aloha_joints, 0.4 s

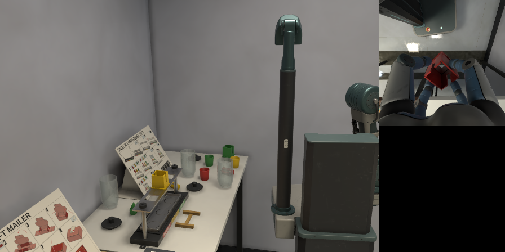R joints 117 -49 -20 146 0 53 -16, 59 -330 170, 0 0 -100, 61 -79 0, 71, tips 0 -45 158, 36 0 162, 0 45 158, -35 0 162. Torso joints 583. Base. Camera -1344 289 851, 95 16 -28, 16 -99 -4
[2.038, -0.848, -0.343, 2.556, -0.008, 0.929, -0.275, 0.44, 0.000, -0.045, 0.158, 0.036, 0.000, 0.162, 0.000, 0.045, 0.158, -0.035, 0.000, 0.162, 0.583, 0.000, 0.000, 0.000]

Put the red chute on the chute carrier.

[2.035, -0.848, -0.343, 2.556, -0.007, 0.930, -0.272, 0.44, 0.000, -0.045, 0.158, 0.028, 0.000, 0.160, 0.000, 0.045, 0.158, -0.028, 0.000, 0.160, 0.583, -0.109, 0.000, 0.004]
